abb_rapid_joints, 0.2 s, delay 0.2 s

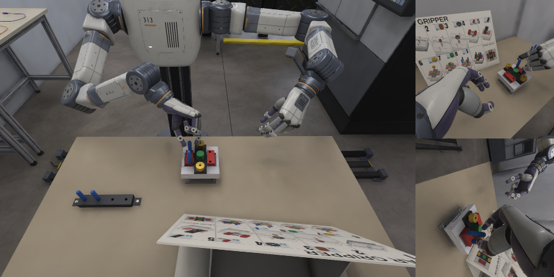R joints 59 11 -56 99 52 -68 -41, 558 113 125, 59 10 -80, -17 99 0, 12, tips 15 27 124, 15 65 125, 7 43 67, -10 41 59, -22 40 54. L joints 88 80 -86 97 123 -53 4, 529 334 165, -15 -56 -82, -97 25 0, 32, tips 15 -23 124, 24 -71 125, 6 -71 125, -10 -40 66, -21 -39 59. Torso joints 628. Camera 980 152 607, -67 2 -74, 2 100 1
T_ROB_R: MoveAbsJ [59.3,11.1,-56.3,99.5,52.0,-68.5,-41.2], vmax, fine, tool0;
T_ROB_R: g_MoveTo 12.0;
T_ROB_R: Set_thumb [14.9,26.8,123.8];
T_ROB_R: Set_index [15.1,65.1,125.1];
T_ROB_R: Set_middle [6.6,42.5,66.8];
T_ROB_R: Set_ring [-9.9,40.5,59.4];
T_ROB_R: Set_little [-21.6,40.4,54.5];
T_ROB_L: MoveAbsJ [88.0,80.0,-86.3,97.2,122.7,-53.2,3.8], vmax, fine, tool0;
T_ROB_L: g_MoveTo 32.5;
T_ROB_L: Set_thumb [15.4,-23.2,124.3];
T_ROB_L: Set_index [24.2,-70.5,125.3];
T_ROB_L: Set_middle [6.2,-70.8,125.2];
T_ROB_L: Set_ring [-9.6,-40.0,66.1];
T_ROB_L: Set_little [-21.4,-39.2,59.2];
Set_torso [628.3];

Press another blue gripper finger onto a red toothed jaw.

T_ROB_R: MoveAbsJ [60.4,10.9,-55.8,99.5,52.8,-69.5,-40.9], vmax, fine, tool0;
T_ROB_R: g_MoveTo 13.9;
T_ROB_R: Set_thumb [15.0,26.4,124.0];
T_ROB_R: Set_index [15.0,67.7,125.5];
T_ROB_R: Set_middle [6.6,42.5,69.8];
T_ROB_R: Set_ring [-9.9,41.5,63.4];
T_ROB_R: Set_little [-21.6,39.4,58.5];
T_ROB_L: g_MoveTo 32.4;
T_ROB_L: Set_thumb [15.5,-22.9,124.3];
T_ROB_L: Set_index [24.3,-71.3,125.3];
T_ROB_L: Set_middle [6.2,-70.7,125.2];
T_ROB_L: Set_little [-21.2,-39.2,58.7];
